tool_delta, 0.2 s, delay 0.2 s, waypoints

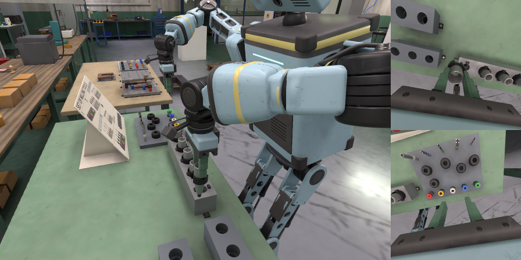R -133 355 1070, 1 100 1, -31 -1 95, 43. L 14 380 480, 0 100 -1, -32 1 95, 31. Base. Camera 1413, 0 48 88, 100 -1 0

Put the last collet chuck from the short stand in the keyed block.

R501500499501501499500 L476547506499500500470 B500500500
